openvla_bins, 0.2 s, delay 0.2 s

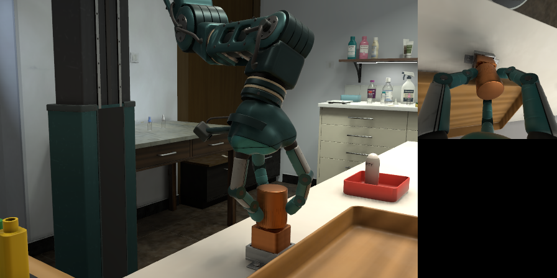R 94 97 629, 18 95 27, 79 -30 53, 40, tips 0 -29 152, 25 14 152, -24 14 152. Base. Camera 274, 1 -99 -15

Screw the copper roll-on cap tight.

128 128 128 126 212 140 44 128 128 128 128 128 128 128 128 128 128 128 128
